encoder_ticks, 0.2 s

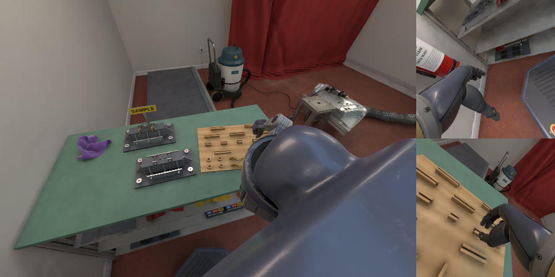R joints 75 32 -5 66 27 -65 -38, 321 -690 962, 5 -4 -100, 80 -60 6, 15, tips 15 32 124, 23 62 125, 7 62 125, -10 40 66, -22 39 59. L joints -26 -31 8 37 17 30 4, 91 271 616, 0 0 -100, -100 0 0, 96, tips 15 12 123, 21 -106 124, 4 -106 125, -13 -107 122, -28 -104 102. Torso joints 745. Base. Head -45 48. Camera 87 -57 1605, 48 -47 -74, -70 -71 0
2906,2410,1996,2802,2350,1313,1612,15,15,32,124,23,62,125,7,62,125,-10,40,66,-22,39,59,1749,1693,2135,2464,2238,2395,2092,96,15,12,123,21,-106,124,4,-106,125,-13,-107,122,-28,-104,102,745,0,0,2048,1539,2593

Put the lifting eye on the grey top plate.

2952,2483,1992,2680,2394,1348,1545,15,15,32,124,24,62,125,7,62,125,-10,39,66,-21,39,59,1749,1695,2135,2460,2238,2397,2092,96,15,12,123,21,-106,124,4,-106,125,-13,-107,122,-28,-104,102,746,0,0,2048,1539,2593
